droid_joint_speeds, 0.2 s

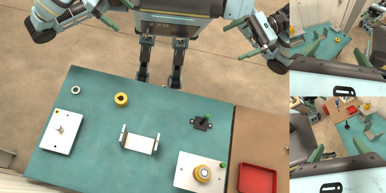R joints 93 55 1 141 -55 88 26, 264 -181 391, 26 80 -54, 94 -35 -7, 93. L joints 65 49 23 144 -64 86 17, 305 212 365, 37 -86 -35, -90 -43 8, 110. Torso joints 417. Base. Camera 831 -74 1036, -39 -1 -92, -10 99 4

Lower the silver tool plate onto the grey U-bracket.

[-0.81, 0.04, 0.34, -0.21, -0.19, 0.30, -0.64, 0.52, -0.01, 0.00, 0.01, 0.00, 0.00, 0.01, -0.01, 0.00, 0.000, 0.000, 0.000, 0.00]
